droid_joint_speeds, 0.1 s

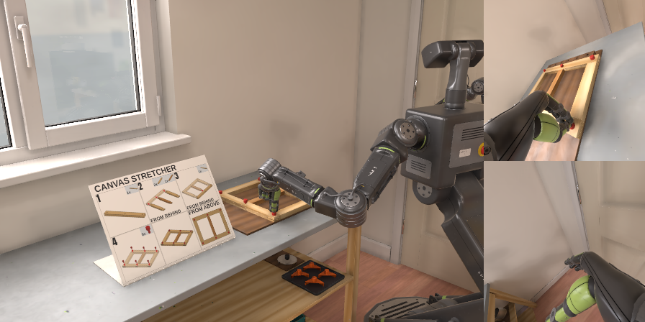R joints 10 61 32 124 78 -89 81, 416 -355 288, 35 71 -61, 80 -57 -21, 96, tips 15 -12 123, 21 106 124, 4 106 125, -13 107 122, -28 104 102. L joints -37 51 53 100 92 -76 -50, 295 528 50, 8 -3 -100, -88 47 -8, 0, tips 16 -45 122, 25 -50 125, 6 -50 125, -10 -43 57, -21 -41 52. Torso joints 295. Base. Camera -1042 1278 712, 86 -41 -30, -43 -90 -2

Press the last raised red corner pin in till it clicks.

[-0.01, -0.01, 0.03, 0.00, 0.00, -0.01, -0.01, 0.00, 0.000, 0.000, 0.000, 0.000, 0.000, 0.000, 0.000, 0.000, 0.000, 0.000, 0.000, 0.000, 0.000, 0.000, 0.000, -0.04, 0.00, 0.11, 0.06, 0.02, -0.07, 0.05, 1.00, 0.000, 0.000, 0.000, 0.004, -0.028, 0.001, 0.001, -0.030, 0.001, 0.000, 0.000, 0.000, 0.000, 0.000, 0.000, 0.000, 0.000, 0.000, 0.00]
